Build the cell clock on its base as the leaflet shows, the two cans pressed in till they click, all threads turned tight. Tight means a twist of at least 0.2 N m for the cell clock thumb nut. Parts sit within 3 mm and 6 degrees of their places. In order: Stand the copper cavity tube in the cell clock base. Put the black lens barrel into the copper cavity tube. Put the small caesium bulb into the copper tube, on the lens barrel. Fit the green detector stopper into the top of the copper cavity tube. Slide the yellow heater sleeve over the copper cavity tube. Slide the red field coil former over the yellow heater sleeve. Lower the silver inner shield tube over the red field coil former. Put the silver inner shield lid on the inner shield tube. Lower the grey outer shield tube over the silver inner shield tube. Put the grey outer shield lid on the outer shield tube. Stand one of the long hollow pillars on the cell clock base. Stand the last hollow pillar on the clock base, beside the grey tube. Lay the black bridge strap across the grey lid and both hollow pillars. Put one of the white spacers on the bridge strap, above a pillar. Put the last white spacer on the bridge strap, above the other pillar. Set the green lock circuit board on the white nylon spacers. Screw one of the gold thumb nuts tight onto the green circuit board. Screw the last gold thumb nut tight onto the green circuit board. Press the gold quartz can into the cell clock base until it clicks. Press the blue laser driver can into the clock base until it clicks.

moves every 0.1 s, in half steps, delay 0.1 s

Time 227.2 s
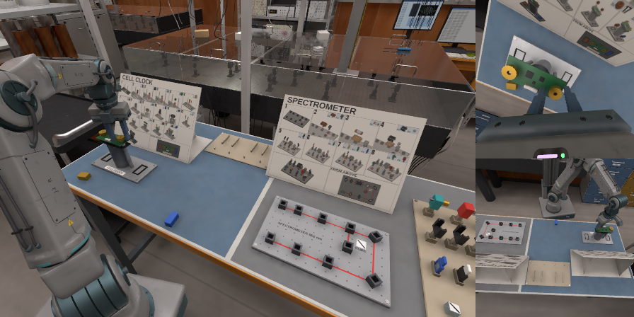C538 R392612419500600500595500530037e401537333

R503498499502384501500
R500500500502382501500
R500500500500382500500e512500503
R500500500500382500500
R500500500500382500500
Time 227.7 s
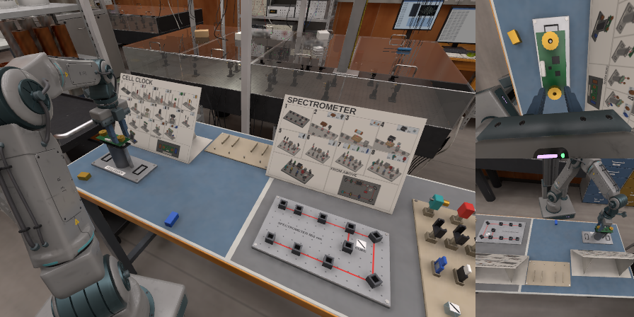C538 R392612419500600500523500597037e405537333

R502498501500382500500
R502500501500384500500
R500500500502384501500
R501500498502382501500
R501500498500382500500e508498502
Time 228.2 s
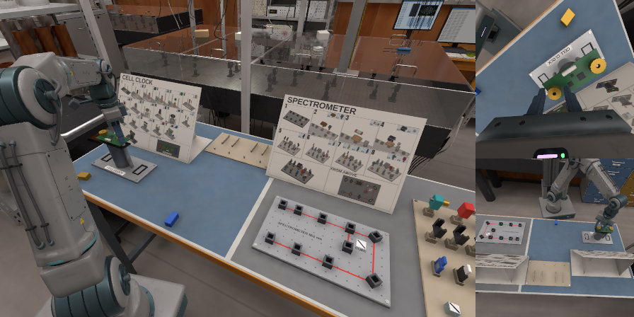C538 R393612419500600500436500577037e409536334

R500500500500390500500
R497500501500428500500
hold
R500500500
R500500500500500500500
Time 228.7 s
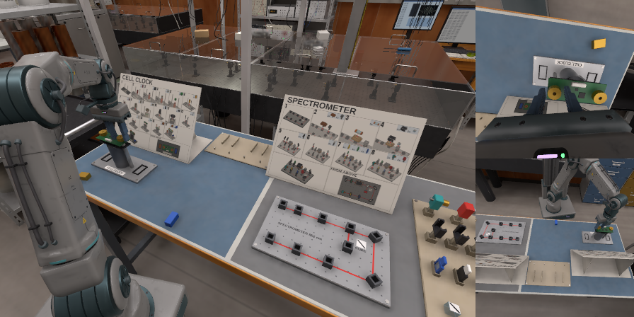C538 R392612419500600500403500524037e411536334

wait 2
R500500500500512500479
R500500500500530500500
R500500500500564500500
R500500500500596500500
R500500500500614500500
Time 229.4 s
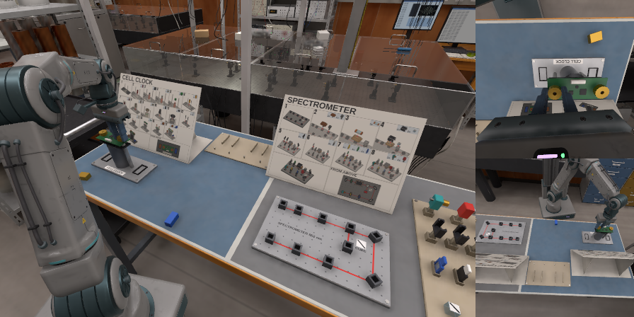C538 R393612419500600500410500544026e410536334

R500500500500618500500
R500500500500618500500e479502497
R500500500500618500500
R500500500500616500500
R500500500500616500500
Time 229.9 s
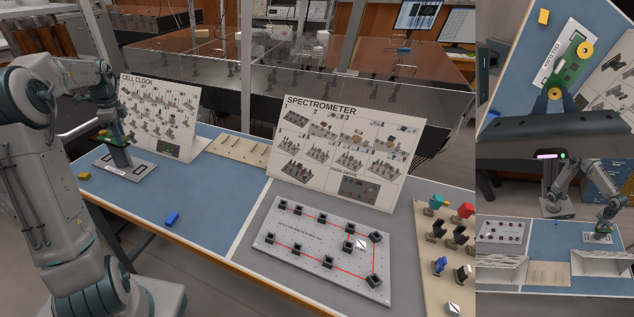C538 R393612419500600500491500600026e406536333

R500500500500618500500
R500500500498618499500
R500500500497618501500e477506498
R500500500499618502500
R500500500500618500500
